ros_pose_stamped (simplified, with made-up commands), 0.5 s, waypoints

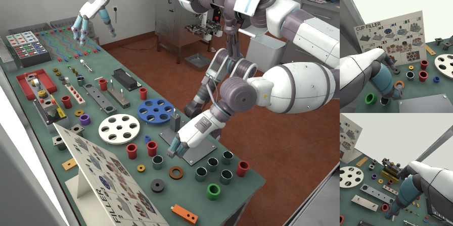R 677 -148 306, 0 0 -100, 100 0 0, 119, tips 21 -14 152, 30 130 154, 6 130 155. L 681 413 136, 6 -33 -94, -98 -19 0, 38, tips 22 -17 147, 23 -97 145, 9 -54 93. Base. Camera 1019 753 710, -48 -57 -67, -78 62 3
right_pose: {position: {x: 0.6766, y: -0.1483, z: 0.3061}, orientation: {x: -0.707, y: -0.707, z: 0.000, w: 0.000}}
right_gripper: {position: 0.1190}
right_thumb: {thumb_x: 0.0213, thumb_y: -0.0136, thumb_z: 0.1519}
right_index: {index_x: 0.0299, index_y: 0.1296, index_z: 0.1536}
right_middle: {middle_x: 0.0057, middle_y: 0.1303, middle_z: 0.1545}
left_pose: {position: {x: 0.6807, y: 0.4132, z: 0.1358}, orientation: {x: 0.761, y: -0.627, z: 0.129, w: 0.108}}
left_gripper: {position: 0.0379}
left_thumb: {thumb_x: 0.0222, thumb_y: -0.0172, thumb_z: 0.1472}
left_index: {index_x: 0.0228, index_y: -0.0970, index_z: 0.1452}
left_middle: {middle_x: 0.0086, middle_y: -0.0541, middle_z: 0.0930}
base: {forward: 0.0000, left: 0.0000, turn_left: 0.000}

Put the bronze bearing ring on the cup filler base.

right_pose: {position: {x: 0.6769, y: -0.1486, z: 0.3057}, orientation: {x: -0.707, y: -0.707, z: 0.000, w: 0.000}}
right_thumb: {thumb_x: 0.0212, thumb_y: -0.0135, thumb_z: 0.1519}
left_pose: {position: {x: 0.6779, y: 0.4123, z: 0.0519}, orientation: {x: 0.774, y: -0.588, z: 0.187, w: 0.143}}
left_gripper: {position: 0.0293}
left_thumb: {thumb_x: 0.0218, thumb_y: -0.0262, thumb_z: 0.1484}
left_index: {index_x: 0.0234, index_y: -0.0887, index_z: 0.1429}
left_middle: {middle_x: 0.0086, middle_y: -0.0538, middle_z: 0.0900}
base: {forward: -0.0001, left: 0.0000, turn_left: 0.000}
